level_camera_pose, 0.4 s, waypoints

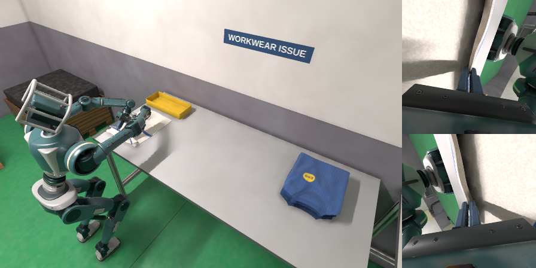R -488 1085 1221, -45 62 -64, 36 78 51, 5. L -612 1090 1308, -44 65 -62, -37 -76 -53, 5. Base. Camera 1923, 0 66 75, 100 0 0
R378771555455562436536578551005 L347772577456565438463424447005 B500500500

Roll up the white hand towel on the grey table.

R378772556455562436536578551006 L348773578456565438463424447007
